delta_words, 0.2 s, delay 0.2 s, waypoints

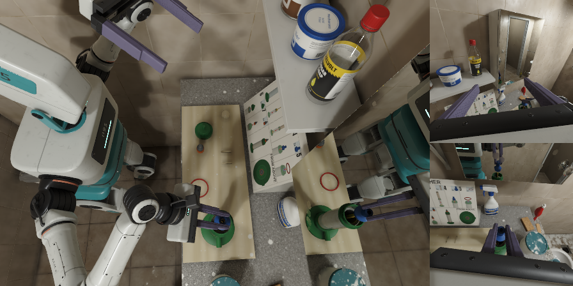R 46 717 64, 69 72 -6, -9 0 -100, 21. L -56 380 357, 82 32 -47, -43 -19 -88, 128. Base. Camera 1048, 3 93 37, 100 -3 0

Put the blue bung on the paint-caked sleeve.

R left 2 down 8 close 21 L right 1 down 1 away 1 tipaway 0 B500500500
